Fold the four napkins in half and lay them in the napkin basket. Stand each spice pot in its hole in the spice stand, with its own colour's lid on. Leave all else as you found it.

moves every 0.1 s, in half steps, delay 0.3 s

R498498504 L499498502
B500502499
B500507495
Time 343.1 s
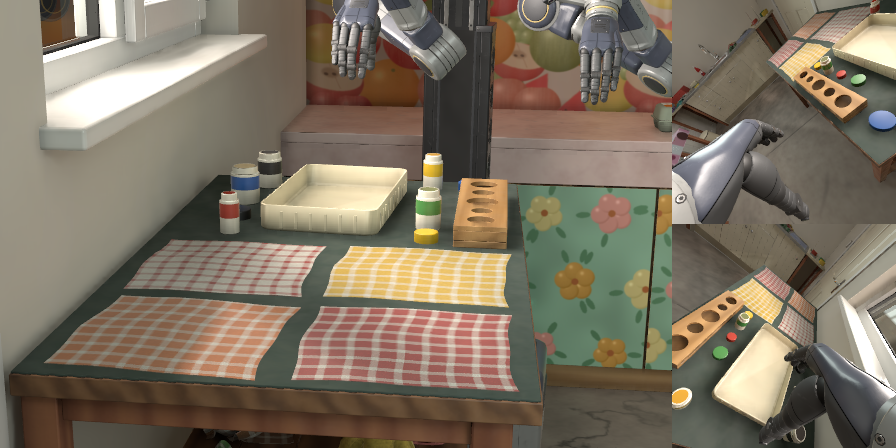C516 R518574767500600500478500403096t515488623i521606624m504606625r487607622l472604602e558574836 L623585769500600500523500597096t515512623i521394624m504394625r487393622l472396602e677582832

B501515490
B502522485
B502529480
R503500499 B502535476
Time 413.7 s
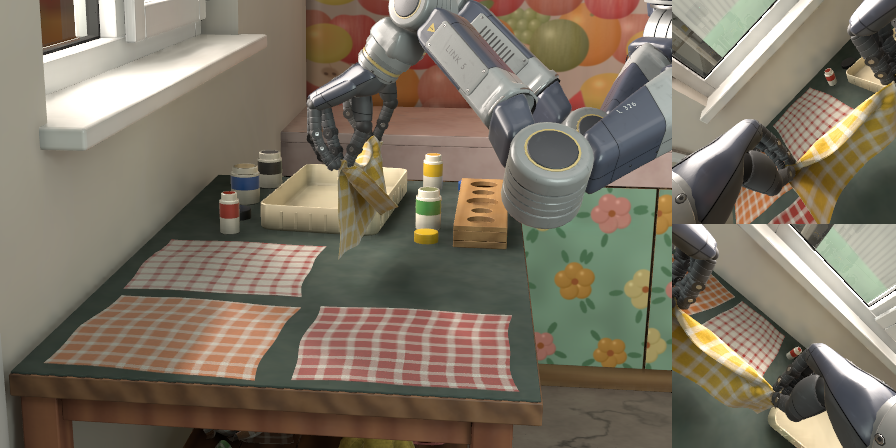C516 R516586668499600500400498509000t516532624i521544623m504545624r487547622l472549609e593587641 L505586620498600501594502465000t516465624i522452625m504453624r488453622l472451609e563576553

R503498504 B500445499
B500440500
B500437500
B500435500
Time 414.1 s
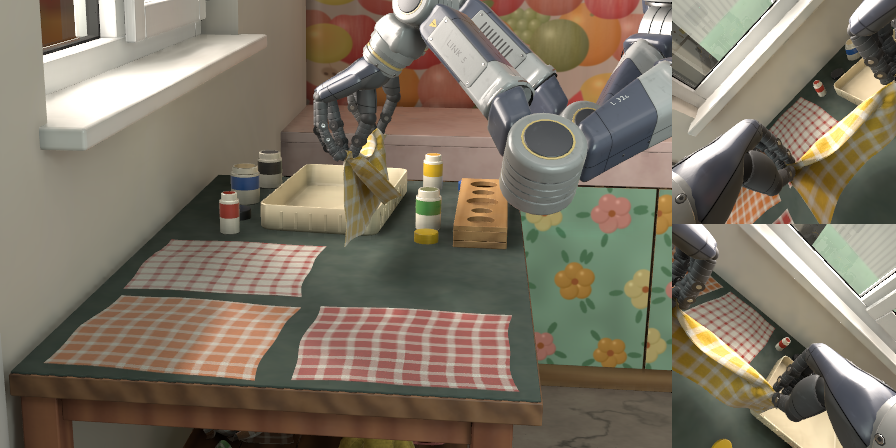C516 R518586686498600500400498509000t516532624i521544623m504545624r487547622l472549609e595587658 L508586638498600500594502465000t516465624i522452625m504453624r488453622l472451609e565576570

B500435500
B500438500
B500442499
B500448499
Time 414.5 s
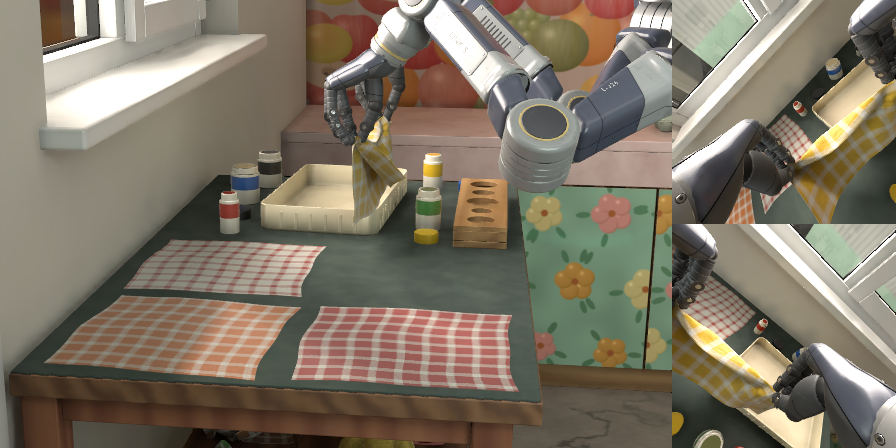C516 R522586713498600500400498509000t516532624i521544623m504545624r487547622l472549609e599586686 L511586665498600500594502465000t516465624i522452625m504453624r488453622l472451609e569576597

B500456500
B500466500
B500475500
B500486500
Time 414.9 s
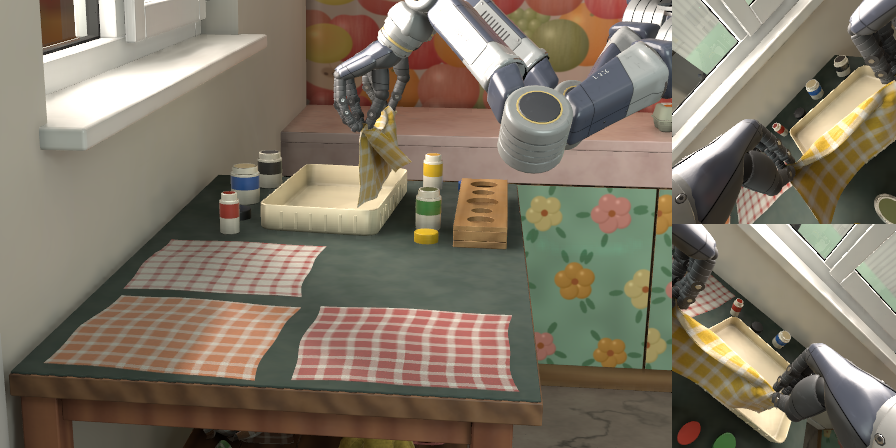C516 R526586740498600500400498509000t516532624i521544623m504545624r487547622l472549609e602586712 L515586692498600500594502465000t516465624i522452625m504453624r488453622l472451609e572576623

hold
hold
B500500500
hold
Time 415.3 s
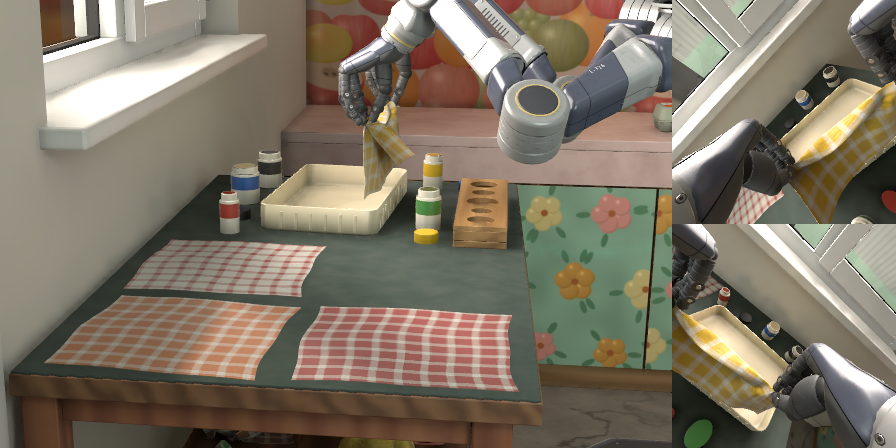C516 R527586752498600500400498509000t516532624i521544623m504545624r487547622l472549609e604586723 L516586704498600500594502465000t516465624i522452625m504453624r488453622l472451609e574576635

hold
hold
hold
hold
